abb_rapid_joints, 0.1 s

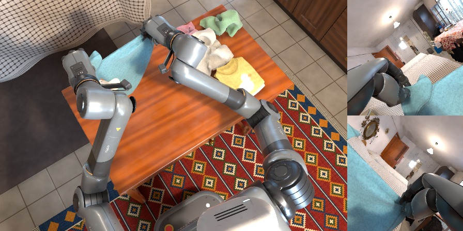R joints 43 34 -21 109 19 -70 33, 697 -141 1045, 50 9 -86, 85 16 50, 0, tips 16 50 119, 24 55 124, 6 56 124, -13 52 121. L joints 52 18 -21 110 1 -92 37, 655 88 1114, 51 0 -86, -86 0 -51, 0, tips 17 -44 121, 24 -57 125, 6 -55 124, -13 -51 121. Torso joints 542. Base. Camera 143 74 1834, 32 -17 -93, -50 -87 -1
T_ROB_R: MoveAbsJ [42.9,34.2,-21.3,108.8,19.4,-70.4,33.3], vmax, fine, tool0;
T_ROB_R: g_MoveTo 0.0;
T_ROB_R: Set_thumb [16.3,50.3,118.9];
T_ROB_R: Set_index [24.3,55.4,123.8];
T_ROB_R: Set_middle [5.6,56.5,123.7];
T_ROB_R: Set_ring [-13.0,52.0,121.0];
T_ROB_L: MoveAbsJ [52.4,18.2,-21.4,109.9,1.2,-92.3,37.2], vmax, fine, tool0;
T_ROB_L: g_MoveTo 0.0;
T_ROB_L: Set_thumb [16.6,-44.1,121.5];
T_ROB_L: Set_index [24.4,-57.3,124.7];
T_ROB_L: Set_middle [5.6,-55.4,123.9];
T_ROB_L: Set_ring [-12.9,-50.6,121.0];
Set_torso [541.9];
Set_base [0.0,0.0,0.0];

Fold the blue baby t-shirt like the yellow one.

T_ROB_R: MoveAbsJ [39.3,34.5,-21.0,112.0,18.5,-70.6,34.0], vmax, fine, tool0;
T_ROB_R: Set_thumb [20.3,68.8,108.7];
T_ROB_R: Set_index [23.3,39.3,116.5];
T_ROB_R: Set_middle [5.6,48.4,119.7];
T_ROB_R: Set_ring [-13.1,52.0,121.1];
T_ROB_L: MoveAbsJ [49.7,18.2,-22.8,113.1,-0.1,-93.2,38.1], vmax, fine, tool0;
T_ROB_L: Set_thumb [20.8,-70.5,107.6];
T_ROB_L: Set_index [22.4,-37.2,115.6];
T_ROB_L: Set_middle [5.6,-47.6,120.4];
T_ROB_L: Set_ring [-13.0,-50.5,121.0];
